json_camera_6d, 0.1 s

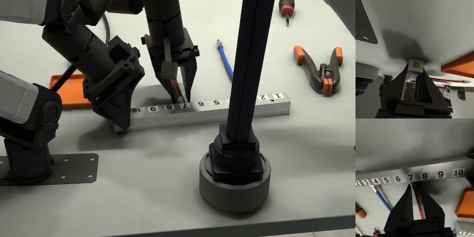R 6 -34 1016, 15 79 60, -97 23 -6, 20. L -92 -1 978, 62 57 54, -17 -57 81, 30. Camera 578, -1 -82 -58
{"right": {"position": [0.006, -0.034, 1.016], "rotation": [0.185, 0.572, -0.799, -0.971, 0.230, -0.061], "gripper": 0.020}, "left": {"position": [-0.092, -0.001, 0.978], "rotation": [-0.766, 0.591, 0.253, -0.171, -0.567, 0.806], "gripper": 0.030}}

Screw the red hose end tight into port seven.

{"right": {"position": [0.008, -0.031, 1.015], "rotation": [0.194, 0.562, -0.804, -0.975, 0.018, -0.223], "gripper": 0.025}, "left": {"position": [-0.092, -0.001, 0.978], "rotation": [-0.765, 0.592, 0.252, -0.172, -0.566, 0.806], "gripper": 0.020}}
